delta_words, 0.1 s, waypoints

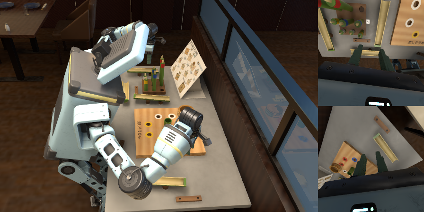R 179 873 761, 12 98 14, -51 18 -84, 26. L -17 885 1519, 0 100 -1, -9 -1 -100, 44. Base. Camera 1193, 3 64 77, 100 -5 0

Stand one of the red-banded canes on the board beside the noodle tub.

R right 0 tipaway 0 L right 44 down 5 away 89 cw 9 close 1 B500500500
